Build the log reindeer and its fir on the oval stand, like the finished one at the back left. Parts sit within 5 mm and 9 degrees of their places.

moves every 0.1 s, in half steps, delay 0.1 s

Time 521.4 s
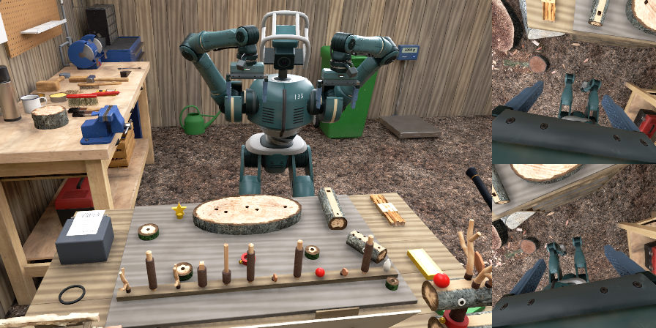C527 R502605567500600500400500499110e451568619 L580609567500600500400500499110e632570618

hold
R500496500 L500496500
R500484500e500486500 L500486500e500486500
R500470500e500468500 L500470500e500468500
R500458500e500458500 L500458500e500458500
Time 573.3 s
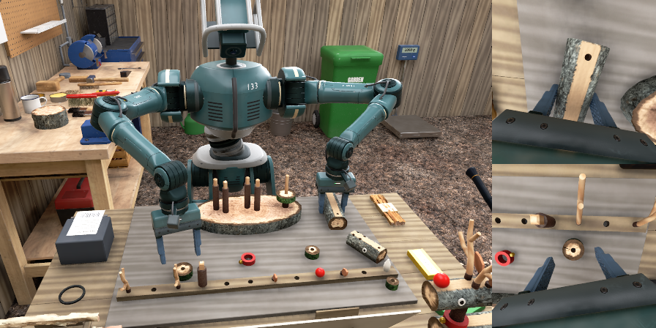C527 R461663433505599487407500463076e408590494 L570673501500600500400500498057e618592553

L490422501498476500500
L477404503500466500500
L461400505500456500500e489460493
L449406506500452500500e480454479
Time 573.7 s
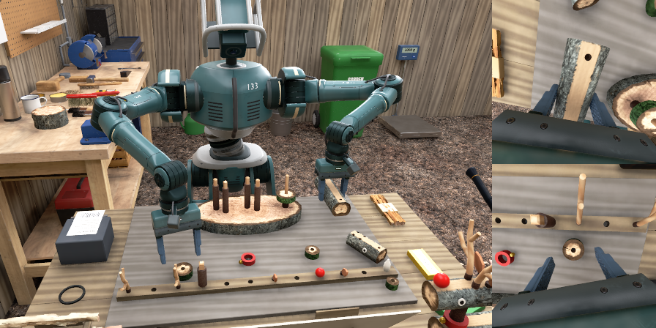C527 R461663433505599487407500463076e408590494 L567655501500600500403500478057e617586555

L435416506502448500500e476452469
L422424508502442500500e465448457
L412436509500440500500e456444452
L406446510500438500500e448442449
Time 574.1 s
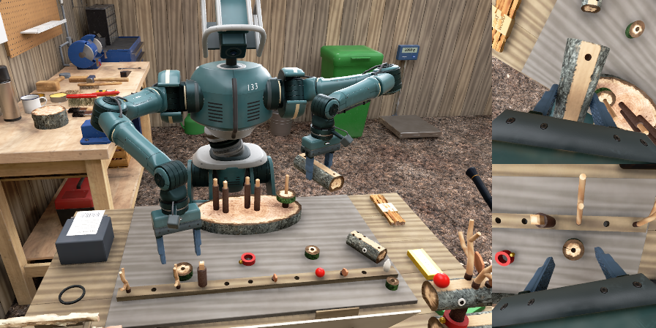C527 R461663433505599487407500463076e408591494 L552638502501600500419501441057e610574546

L400456510500438502500e438444446
L396466509500438502500e430444447
L394474511500438502500e422446450
L392480511500440502500e413450453
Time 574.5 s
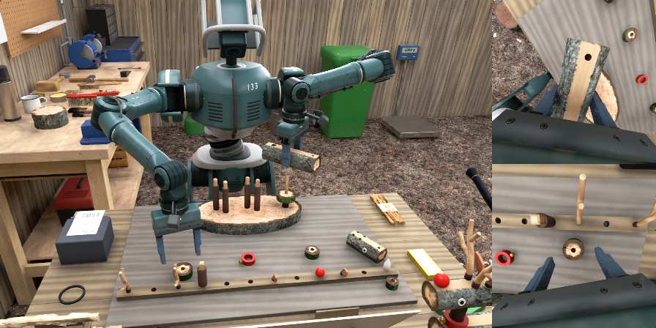C527 R461663433505599487407500463076e408590494 L530629504501600500454500411057e595562535

L392490511500444502500e407456456
L392498511500448500500e402462462
L396508509500452500500e400472465
L404516508500460502500e407480470
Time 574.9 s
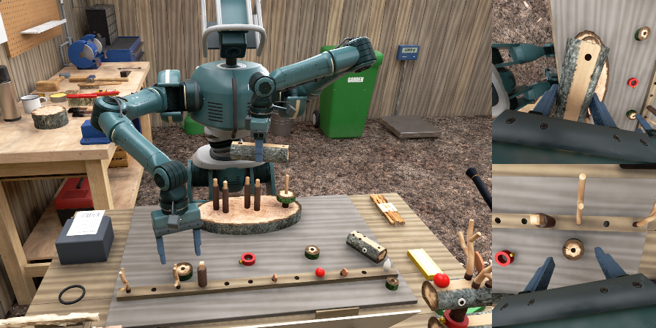C527 R461663433505599487407500463076e408591494 L507628507501600500493501400057e574554526

L431524505500472502500
L459526503500482502500
L482518500500490502500
hold
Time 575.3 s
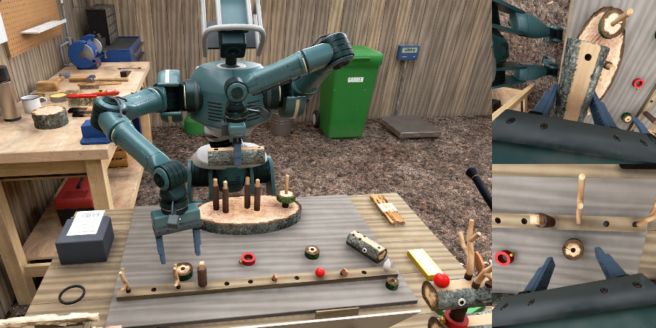C527 R461663433505599487407500463076e408590494 L494632508501600501511501401057e563553522

hold
hold
hold
R502516498500496500500 L503500478
R502534498500494500500 L505500458
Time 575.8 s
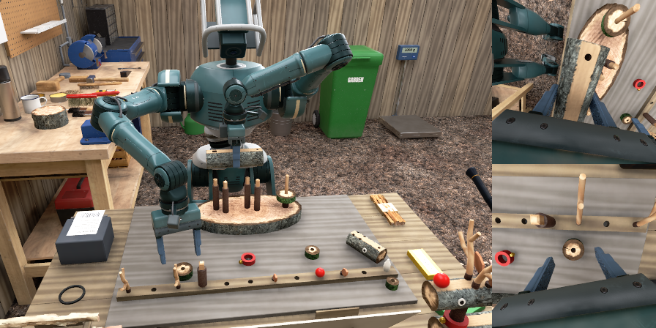C527 R461663433505599486407500462076e409591494 L494633508500600501513500401057e563554522

R503546494500494500500 L507502446
R503546492 L507504444
R502538496 L506508454
R502528498500500500460 L504510464
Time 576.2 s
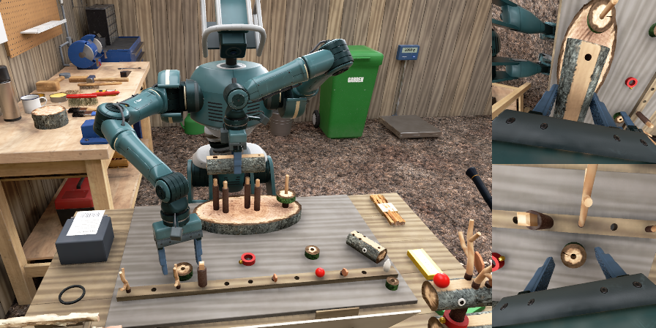C527 R462673432506599487409500459076e411596492 L495634496500600501513501401057e563558519

R500514498500500500460 L502512480
R500504500500500500460 L501512494
R500500500500500500460 L500512500
R500500500500500500460 L500512502
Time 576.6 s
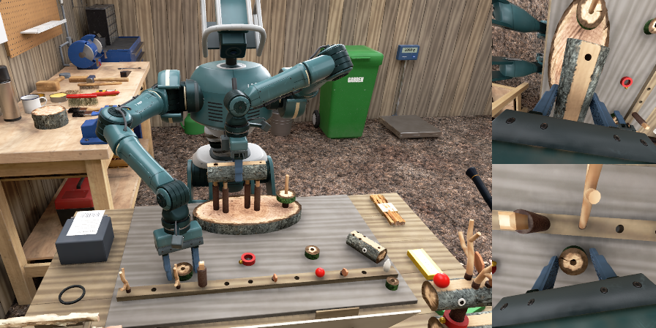C527 R462675432505599487409500459050e411597492 L496637493501600501513500401057e563560517

R500500500500500500490
R500500500500500500490 L500502500
R500500500500500500490
hold
hold
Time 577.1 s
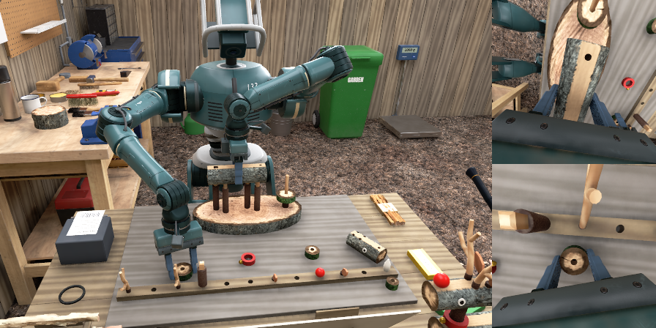C527 R462675432505599487409500459048e411597492 L496639493501600501513500401057e563560517

hold
L500508500
L500518500
L500520502e494502497
L498516502500502500512
L500508500
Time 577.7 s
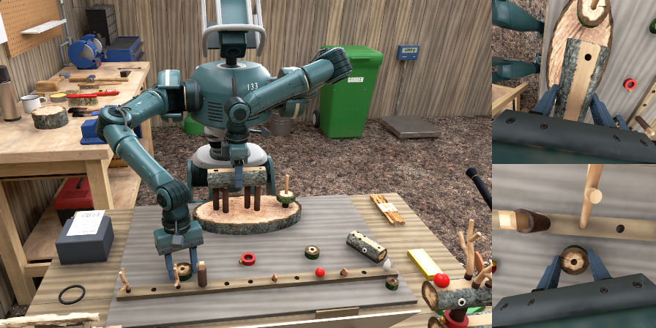C527 R462675432505599487409500459048e411597492 L496642493501600501513500401057e562561516

L500502500500500500500
hold
L500498500
L500480500
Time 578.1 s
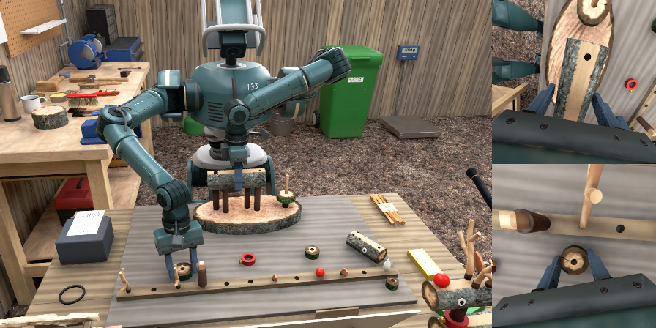C527 R462675432505599487409500459048e411597492 L495643493501600500512500401069e562561516

L502458500
L504440497500504500500
L507432491500508502500
L525446477500514502500
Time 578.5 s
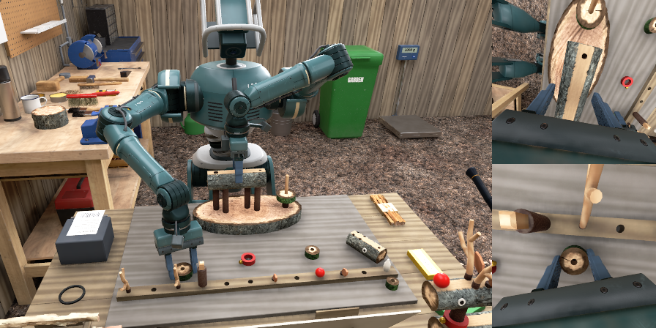C527 R462675432505599487409500459048e411597492 L496633492500600500510500401069e564558519

L545468461500520502500
L561494447500528504500
R500498500 L568512442499532506497e552532502
R502486502e502486500 L570524442501534506500e546536500
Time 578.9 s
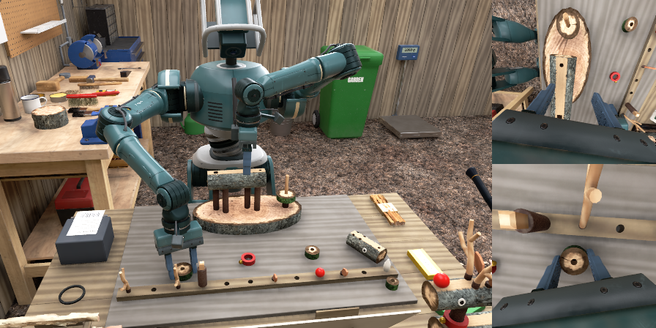C527 R462675432505599487409500459048e411597492 L506628484497600500493500400069e574562520

R507474505500498500500 L563528445501536506500
R522464517500494500500 L561532449499536506500
R538460531500492500500 L559534451499536506500
R555452543500488500500 L556536453501536504500
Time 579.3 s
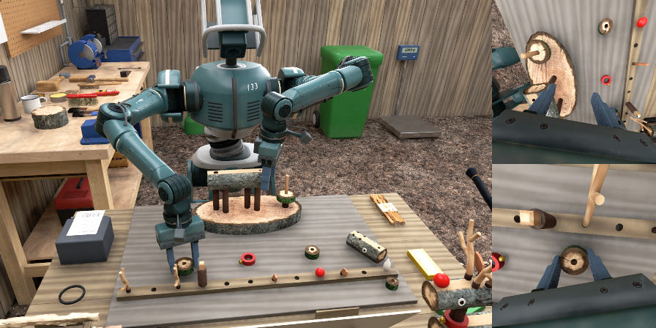C527 R465670435506599487410500457048e411592493 L520634472493600502468500405066e582571519

R566448553502484500500 L556540455503536504500
R569448557502482500500 L556542453501534504500
R571448557500480500500 L556544453501534504500
R571450559500478500500 L556548453503536504500
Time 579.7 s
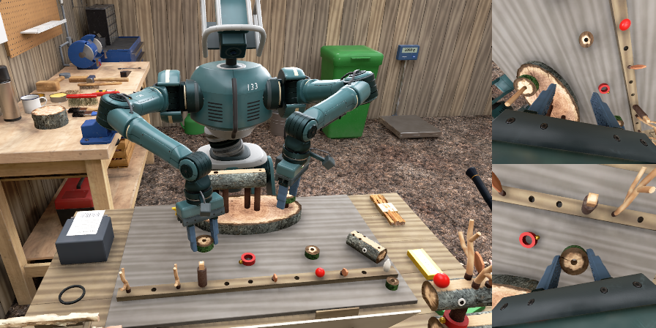C527 R479659446507599488416500446048e415585493 L533643462490599506444500417066e584581517

R571452557500478500500 L558554453503536504500
R573454558502478500500e538468501 L556560455501532504500
R573454560502476500500 L549560460502528502500
R573454560500476500500 L534552472502522500500
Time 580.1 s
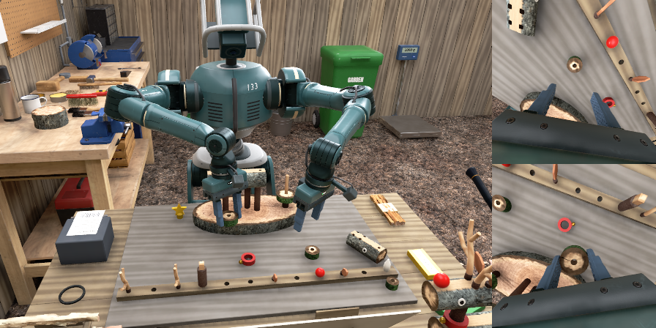C527 R495648458509599489426499433048e423579493 L545655453489599512426500433066e582591513

R573458560500476498500 L518540486500514500500
R573458560500478498500 L509522495
R573460562502478500500
R577462562502478500500
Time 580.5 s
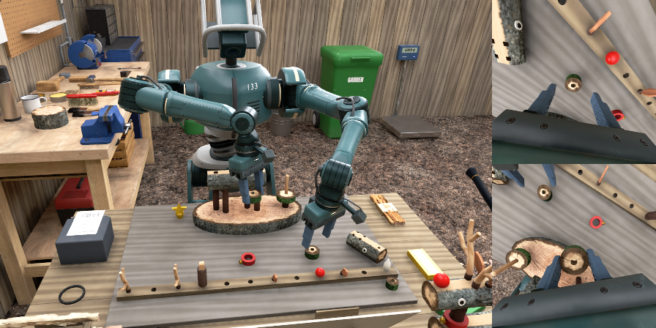C527 R511639471511599491438500421048e434575493 L549662450489598514420500440066e580595512

R577466562500478500500e563480512 L500500500500500500500
R577470562500480500500e564480516
R577474562500482500500e568488517
R571488559500484500500e564496516
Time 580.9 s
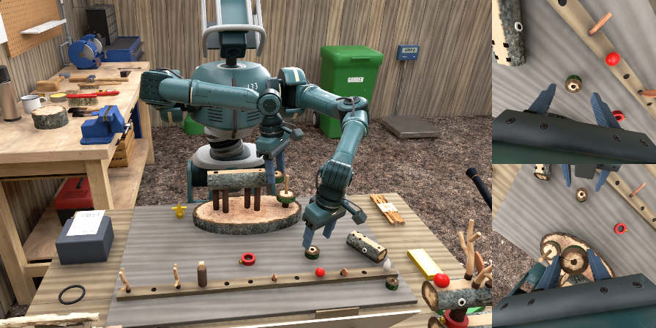C527 R527632485511599494451500413048e448571497 L549662450489598514420500440066e580595512

R564502552500486498500e559500515
R544518534500490498500
R524526517500494498500
R507520507
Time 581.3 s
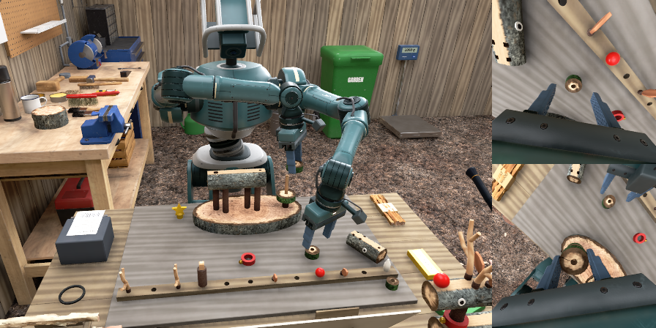C527 R539633494512599495460500408048e457573499 L549662450489599514420500440066e580595512

hold
hold
hold
R483500506 L498516504500502500500
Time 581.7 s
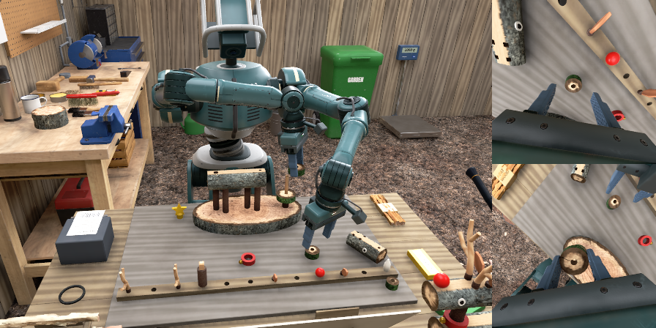C527 R539635495513599495460500408048e457573498 L549662450489599514420500440066e580595512

R468502512500500502500 L495534507500506500500
R468508512 L493546509
R479514507 L493546509
R492514503 L495542507e496512498
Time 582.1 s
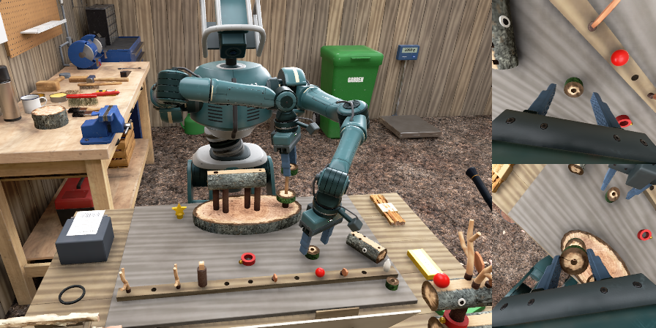C527 R533637497512599495460500408048e452572497 L547671452490598514418500442066e580599512

R498512500 L498528504500500500460
R500514500 L498514502500500500460
R500514502 L500504500500500500460
L502500500500500500460
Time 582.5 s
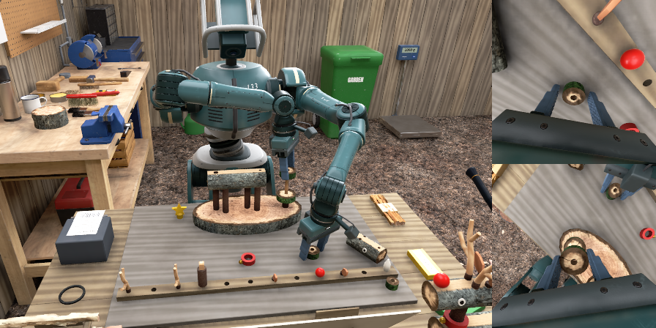C527 R533639497512599495460500408048e452574497 L547675452490598514418500442045e580600511

R500502500 L500500500500500500460
L500500500500500500490
L500500500500500500490
L500500500500500500490
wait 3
R500520500
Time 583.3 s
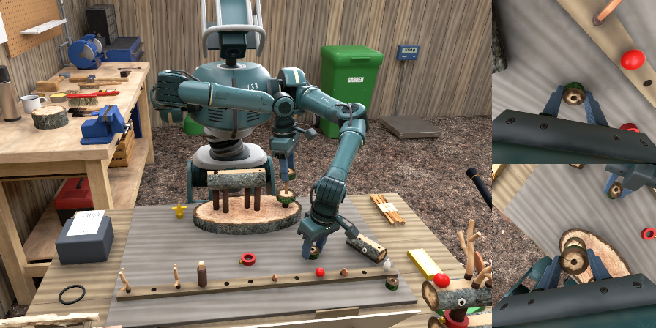C527 R533640497512599495460500408048e452574497 L547675452490598514418500442039e580600512

R500540500
R500552498
R500554498
R500548500
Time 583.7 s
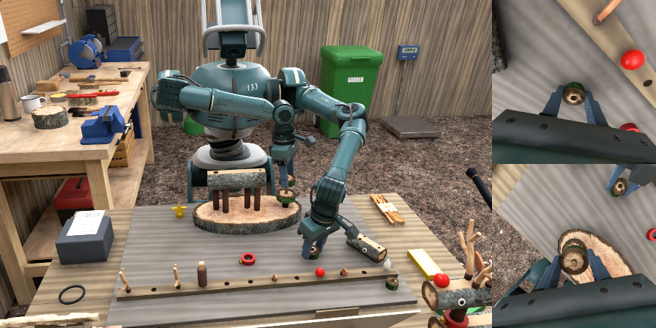C527 R533647497512599495460500408048e453577496 L547675452490598514418500442039e580600511

R500536500500500500514
R500520500
hold
hold
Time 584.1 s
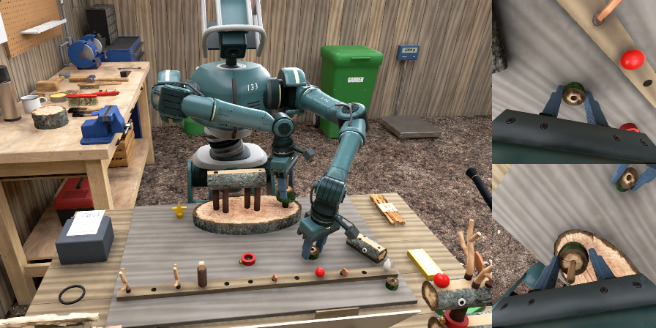C527 R533655497512599495460500408062e454581495 L547675452490598514418500442039e580600511

R500496500
R498476502
R494452503e489466507
R490432501500502498500
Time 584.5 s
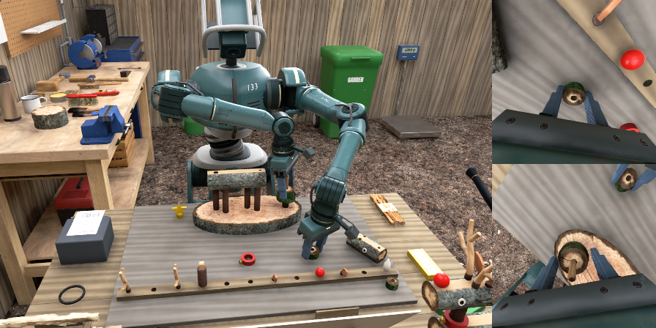C527 R533651497512599495460500408062e453578495 L547675452490598514418500442039e580600511

R483422492498508498500
R468426470498516498500
R450438447499522496500 L500496500
R437456428497526494500 L500480502
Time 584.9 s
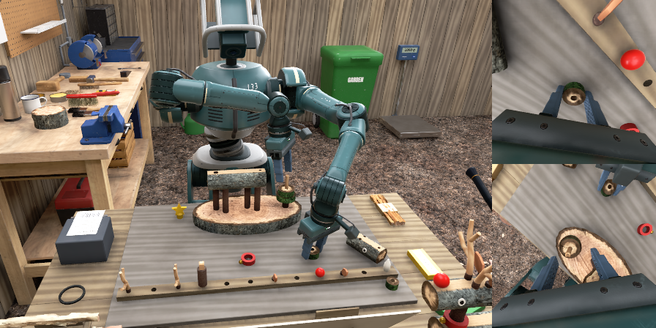C527 R528636493513599493453500412062e444570496 L547675452490598514418500442039e580599512

R432472419495530493469 L497460508
R430484415495534493500 L493440525
R430490413493536493500 L491428543
R430496413493536493500e441498505 L487426559502498500500
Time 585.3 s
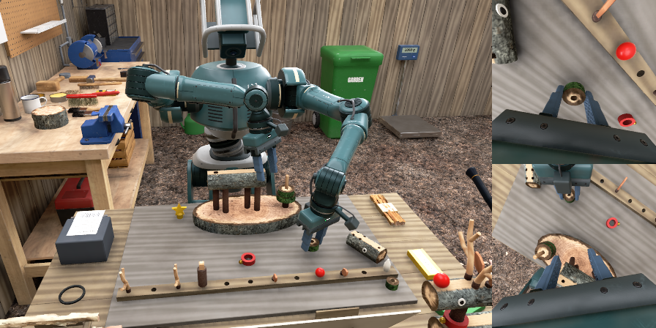C527 R513630475516598486434500425042e428570496 L546665456490599514418500442039e585592515

R432502415493536493500e449498506 L484428566
R432506413491538493500 L481432572502498500500
R432510413491538495500 L481436574
R433516411490536497500 L480438576502498500500
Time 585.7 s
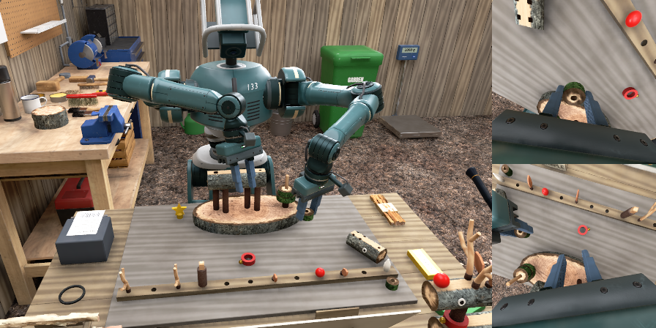C527 R498631457516596475416500446031e418571496 L542650470490599514419500441039e594583523

R435520411490536497500 L480440578502498500500
R437528411490534497500 L480446576e526466537
R437534411490534497500 L483454570502498500500e520466535
R444542414492530497500 L487468555502498500500e515482524
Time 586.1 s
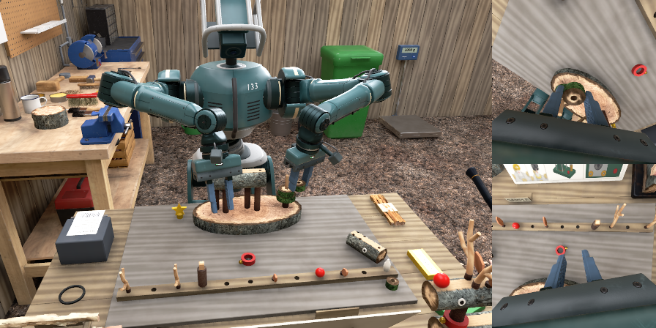C527 R484636437511593466405500470031e415576495 L538637486490599514420500440039e599576531

R453548424494524499500 L491482539e510492515
R471546444494518499500 L496494520
R486536466496512500500
R496520483
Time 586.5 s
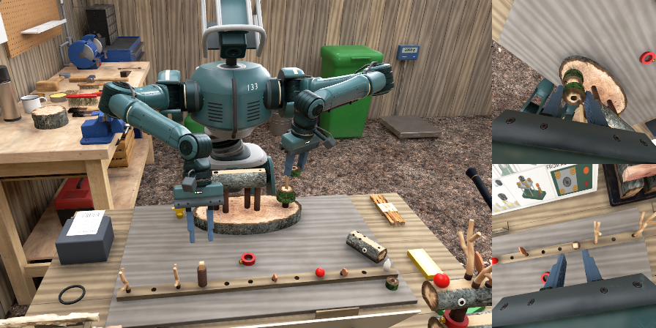C527 R475645423506592460401500487031e417582493 L537634493489598514420500439039e601575533

R500508496
hold
hold
hold
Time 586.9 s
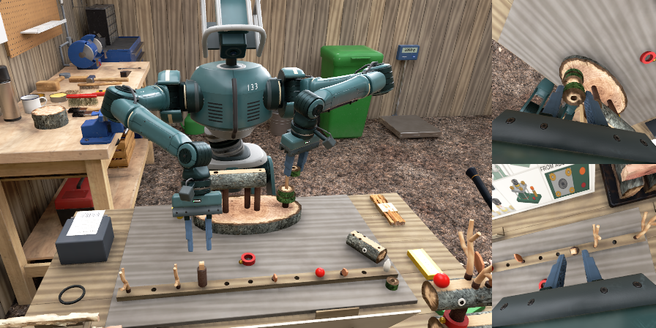C527 R475647422505592460401500488031e417582493 L537634493489598514420500439039e601575533

hold
R503514494 L488500515
R503528488498500502500 L478504528
R502540484 L481508524498500500500
R502542482 L488512515
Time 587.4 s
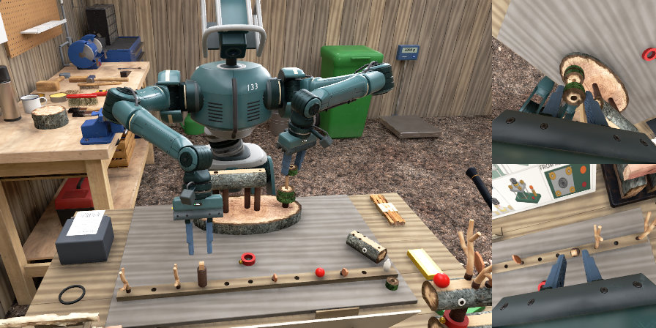C527 R476651420504591459401499488031e419585492 L534635497490598514420500439039e601574533

R502534484 L495514507
R501522490500498500470 L500514502
R500510496 L500514500
R500504498 L500512500
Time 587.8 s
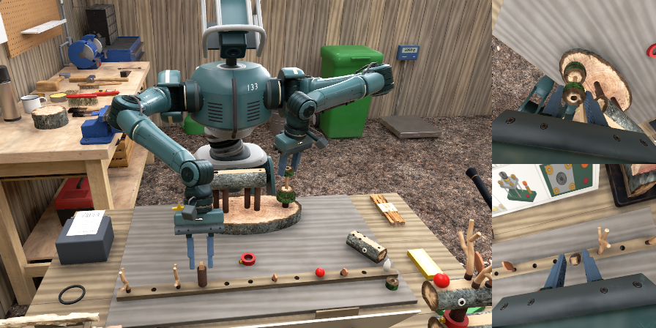C527 R476657418505591459401499487025e421589491 L533637498489599513421500439039e601575532

L500508500
hold
hold
hold
